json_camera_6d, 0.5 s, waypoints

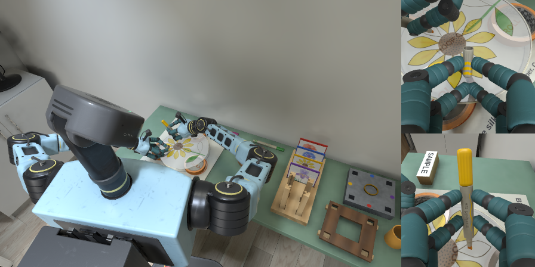R -130 -16 1170, -70 7 71, 45 -73 52, 9, tips 19 -14 130, 19 11 131, -19 12 131, -19 -12 131. L -169 78 1140, 80 26 54, 23 70 -68, 5, tips 18 10 130, 19 -11 131, -19 -3 130, -19 6 130. Base. Camera 923, -10 -68 -73
{"right": {"position": [-0.130, -0.016, 1.170], "rotation": [-0.553, -0.682, -0.479, 0.452, -0.728, 0.515], "gripper": 0.009, "thumb": [0.019, -0.014, 0.130], "index": [0.019, 0.011, 0.131], "middle": [-0.019, 0.012, 0.131], "ring": [-0.019, -0.012, 0.131]}, "left": {"position": [-0.169, 0.078, 1.140], "rotation": [0.551, -0.667, -0.502, 0.229, 0.699, -0.678], "gripper": 0.005, "thumb": [0.018, 0.010, 0.130], "index": [0.019, -0.011, 0.131], "middle": [-0.019, -0.003, 0.130], "ring": [-0.019, 0.006, 0.130]}, "base": [0.000, 0.000, 0.000]}

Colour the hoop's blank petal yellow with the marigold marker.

{"right": {"position": [-0.132, -0.008, 1.163], "rotation": [-0.552, -0.682, -0.480, 0.452, -0.728, 0.515], "gripper": 0.000, "thumb": [0.019, 0.002, 0.123], "index": [0.019, -0.017, 0.113], "middle": [-0.019, -0.015, 0.116], "ring": [-0.019, 0.016, 0.115]}, "left": {"position": [-0.169, 0.080, 1.141], "rotation": [0.552, -0.666, -0.501, 0.228, 0.699, -0.678], "gripper": 0.000, "thumb": [0.018, -0.011, 0.119], "index": [0.020, 0.026, 0.104], "middle": [-0.019, 0.029, 0.104], "ring": [-0.019, -0.027, 0.106]}, "base": [0.000, 0.000, 0.000]}
